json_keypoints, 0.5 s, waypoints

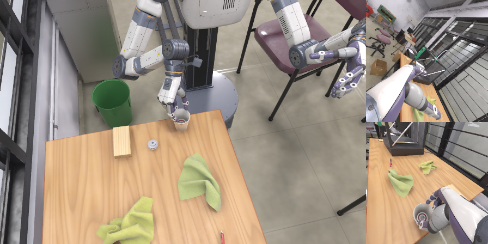R 482 -231 841, 32 28 -91, 66 -75 0, 30, tips 15 15 125, 15 78 126, 6 44 74, -10 41 65, -21 39 59. L 636 122 1143, 4 -99 -10, -100 -3 -7, 96, tips 15 12 123, 21 -106 124, 4 -106 125, -13 -107 122, -28 -104 102. Base. Camera 1059 -343 1712, -52 11 -85, 21 98 -1
{"right": {"points": [443.7, -264.2, 950.3, 465.0, -212.0, 841.5, 498.2, -249.8, 841.4], "thumb": [14.8, 15.5, 124.5], "index": [14.8, 78.1, 125.5], "middle": [6.2, 43.5, 74.2], "ring": [-9.9, 40.8, 64.7], "little": [-21.1, 38.6, 58.7]}, "left": {"points": [631.0, 241.4, 1155.4, 577.7, 120.3, 1139.4, 693.3, 123.9, 1147.6], "thumb": [15.0, 12.0, 123.1], "index": [21.1, -105.6, 124.2], "middle": [4.0, -106.2, 125.3], "ring": [-12.6, -106.9, 121.5], "little": [-28.1, -104.4, 102.2]}, "base": [0.0, 0.0, 0.000]}

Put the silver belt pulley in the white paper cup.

{"right": {"points": [460.7, -322.5, 970.0, 482.8, -271.7, 860.1, 515.3, -315.2, 860.0], "thumb": [14.8, 12.5, 124.5], "index": [14.8, 81.0, 125.5], "middle": [6.2, 43.6, 74.4], "ring": [-9.9, 40.8, 65.8], "little": [-20.8, 38.6, 58.9]}, "base": [-0.1, 0.0, 0.000]}
